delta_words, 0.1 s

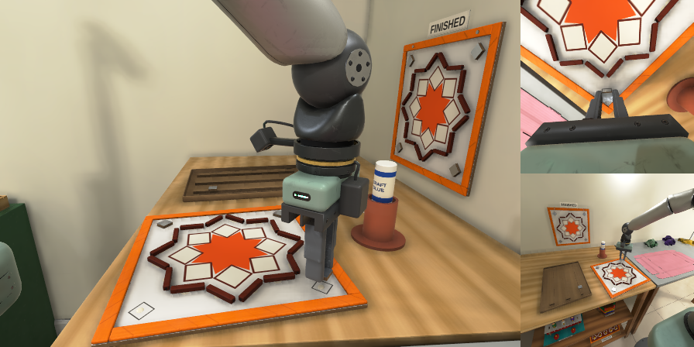R 71 209 312, 0 100 0, 56 0 83, 18. Base. Camera 1024, 0 29 96, 100 1 0

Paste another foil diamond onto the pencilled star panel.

R right 1 down 1 near 1 tipaway 0 close 3 B500500500
